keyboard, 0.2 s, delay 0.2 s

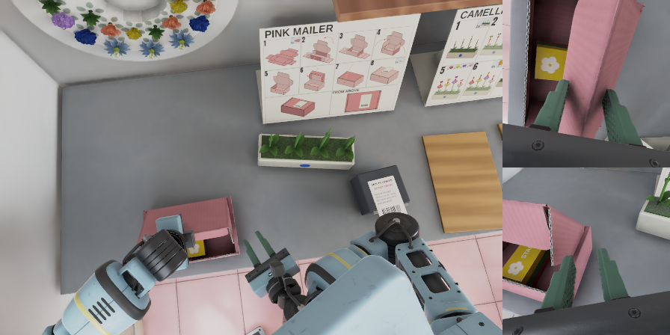R 10 858 57, -44 46 77, 83 -12 55, 26. L -168 848 73, -4 96 26, -16 -27 95, 40. Base. Camera 1015, 0 96 27, 100 0 0

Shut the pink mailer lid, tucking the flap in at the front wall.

R> d11 r2 w11 i2 e2 l7 L> d2 f17 s10 i8 j2 z3
